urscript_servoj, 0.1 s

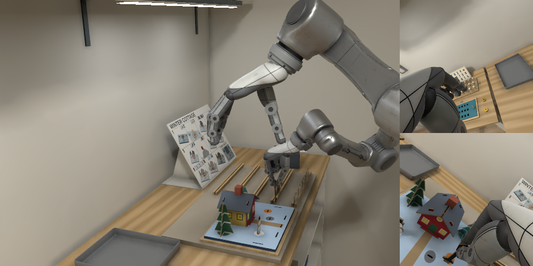R joints 8 27 -33 128 -7 -96 57, 514 -238 951, 5 -2 -100, 95 -30 5, 0, tips 17 42 134, 18 57 136, 7 48 72, -11 45 64. L joints 56 66 -35 133 61 -96 68, 590 252 1248, 0 0 -100, -100 0 0, 104, tips 9 10 133, 25 -112 135, 6 -113 135, -11 -113 131. Torso joints 850. Base. Camera 574 996 1465, 14 -95 -27, -99 -13 -3
servoj([0.1385, 0.4783, -0.5814, 2.2345, -0.1183, -1.6794, 0.9929]) # right
rq_move(255) # right
set_thumb([0.017, 0.042, 0.134]) # right
set_index([0.018, 0.057, 0.136]) # right
set_middle([0.007, 0.048, 0.072]) # right
set_ring([-0.011, 0.045, 0.064]) # right
servoj([0.9860, 1.1568, -0.6106, 2.3147, 1.0700, -1.6836, 1.1873]) # left
rq_move(0) # left
set_thumb([0.009, 0.010, 0.133]) # left
set_index([0.025, -0.112, 0.135]) # left
set_middle([0.006, -0.113, 0.135]) # left
set_ring([-0.011, -0.113, 0.131]) # left
set_torso([0.850])
set_base([0.000, 0.000, 0.0000])

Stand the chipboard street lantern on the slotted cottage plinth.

servoj([0.1514, 0.4334, -0.6297, 2.1352, -0.1707, -1.6171, 1.0252]) # right
set_thumb([0.017, 0.048, 0.132]) # right
set_index([0.019, 0.050, 0.134]) # right
set_ring([-0.010, 0.045, 0.064]) # right
servoj([0.9849, 1.1570, -0.6105, 2.3174, 1.0694, -1.6834, 1.1894]) # left
set_base([0.000, 0.000, 0.0003])
